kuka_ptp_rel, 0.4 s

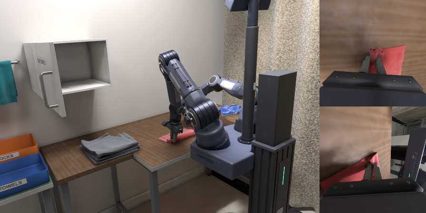R joints 6 83 18 49 -27 104 -67, 462 -130 25, -77 0 -64, -64 1 77, 5. L joints -18 51 -7 116 -74 17 -7, 432 107 24, 20 0 -98, 98 -1 20, 18. Torso joints 536. Base. Camera -707 957 665, 80 -53 -28, -57 -82 -6

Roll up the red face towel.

R: PTP_REL {A1 0.15, A2 -1.06, A3 0.14, A4 1.78, A5 0.27, A6 -0.49, A7 0.54}
R: GRIP(20.2)
L: PTP_REL {A1 -0.53, A2 0.11, A3 -0.59, A4 0.11, A5 -0.50, A6 -0.41, A7 0.88}
L: GRIP(15.1)
